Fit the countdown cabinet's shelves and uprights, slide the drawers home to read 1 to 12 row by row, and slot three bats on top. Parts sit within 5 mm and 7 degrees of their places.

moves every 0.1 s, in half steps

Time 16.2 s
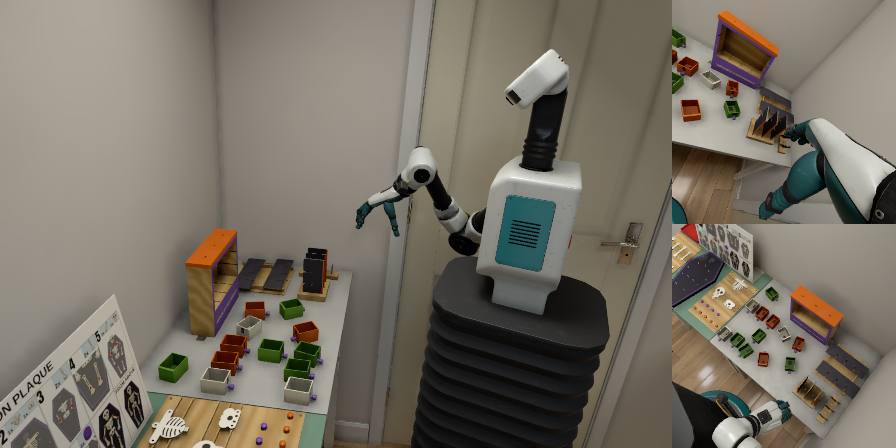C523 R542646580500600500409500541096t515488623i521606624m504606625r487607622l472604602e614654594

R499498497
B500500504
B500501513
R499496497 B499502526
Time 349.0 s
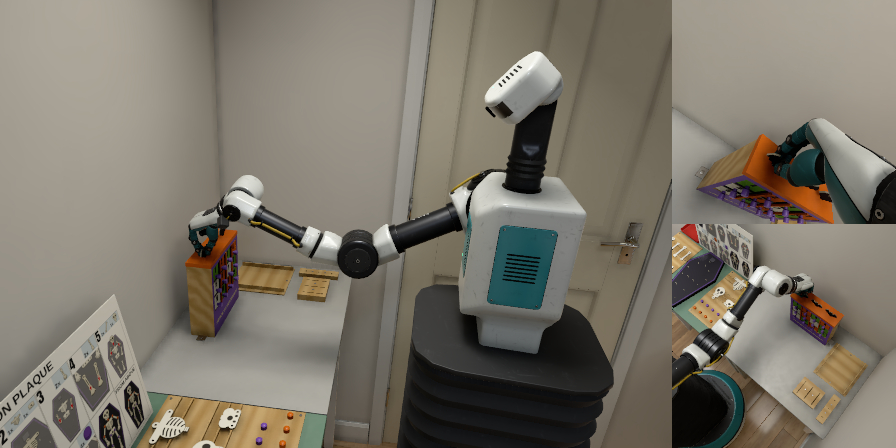C523 R425651541492598520402489516001t514539625i524554626m506555626r490542556l478542551e525631508

Rt500492499i501510500m500508499r500499502l500499501
Ri500507499r501497503l500500503
Rt501495499m500502500r500499506l500499503
Rt501499500i499500500r500499504l501498506
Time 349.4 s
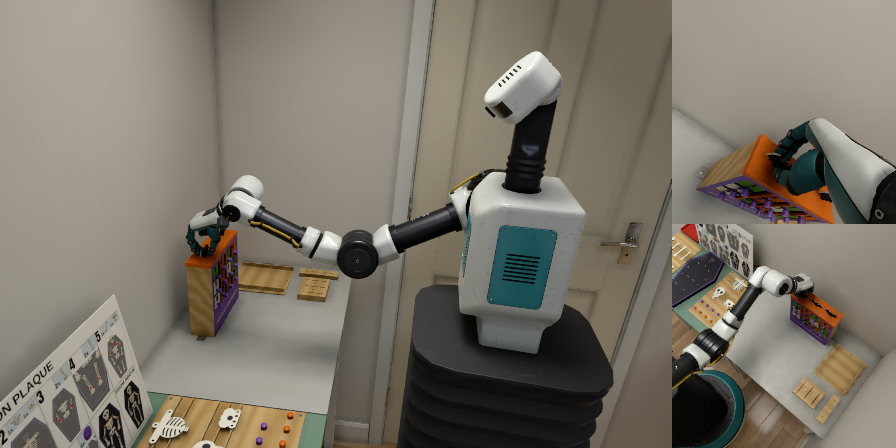C523 R425651541492598520402489516015t514532624i524562625m506563625r490540559l478541554e525631508

R504484498r500500503
R504462498r500500502l500500503
R512438496t500488500i500512500m500513500r500500502l500500502
R532424492t500479500i500521500m500522500r500500502
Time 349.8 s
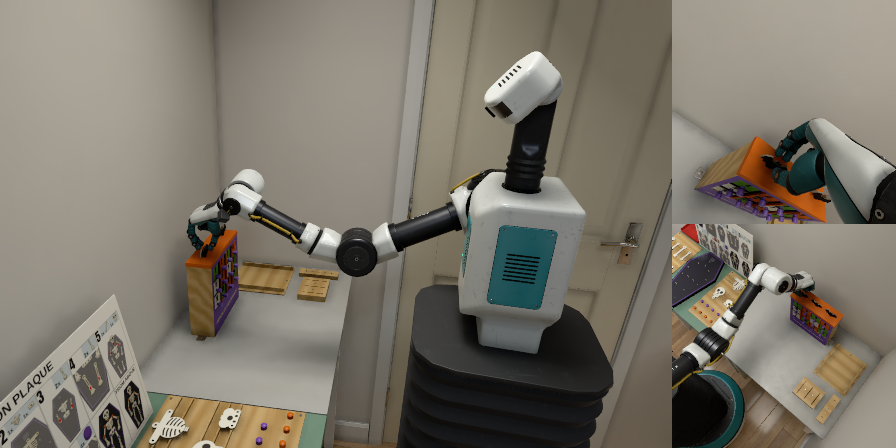C523 R425645541492598520402489516018t515530624i524563626m506563625r490540563l478540558e524630508

R561430488r500500502
R591446486r500500502
R609464484m500503500l501500501
R614472484
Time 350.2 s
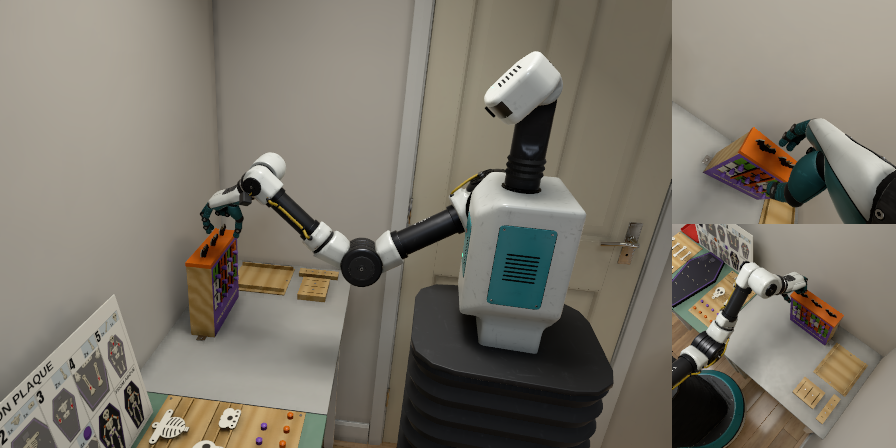C523 R441634539491597520402488516056t515512624i524582626m506583625r490540565l478539559e528637505

R601478485t500499500
R578482487
R549488491
R523494494
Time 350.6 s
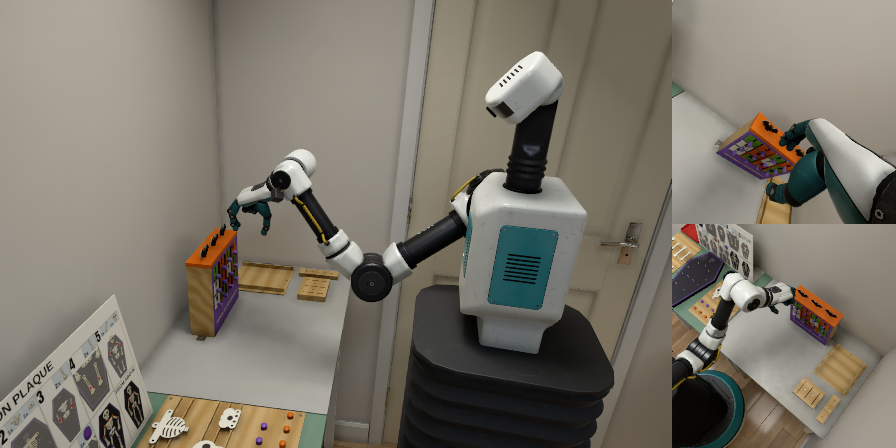C523 R456631537491598520402488516057t515510624i524582626m506583625r490540566l479539560e532643501

hold
hold
R501496498
hold
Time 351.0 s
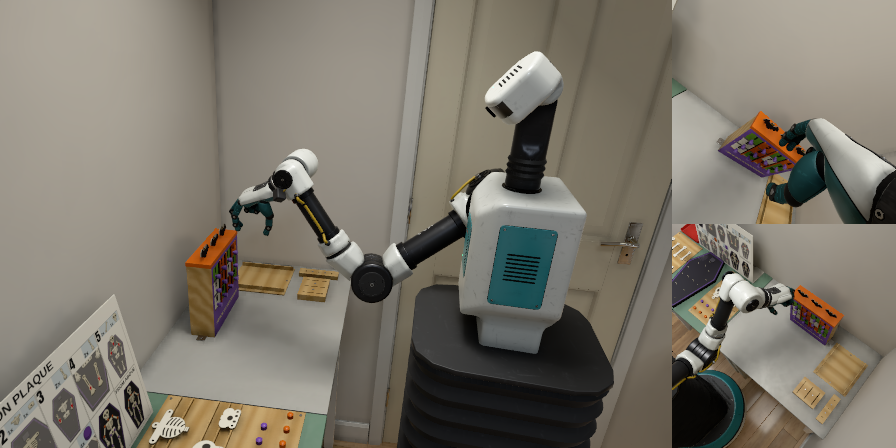C523 R457631537492598520402489516057t515510624i524582626m506583625r490540566l479539560e533643501

hold
hold
hold
hold
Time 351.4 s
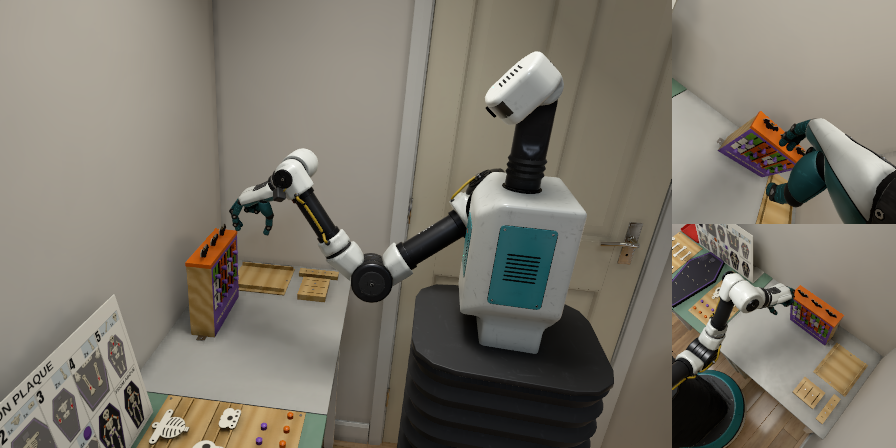C523 R457631537492598520402489516057t515510624i524582626m506583625r490540566l479539560e532643501

hold
R502496497
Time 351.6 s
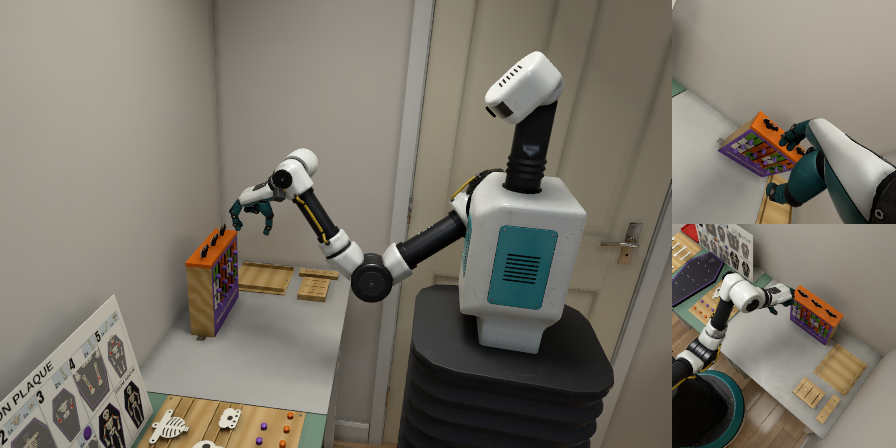C523 R457631537492598520402489516057t515510624i524582626m506583625r490540566l479539560e532643501

done
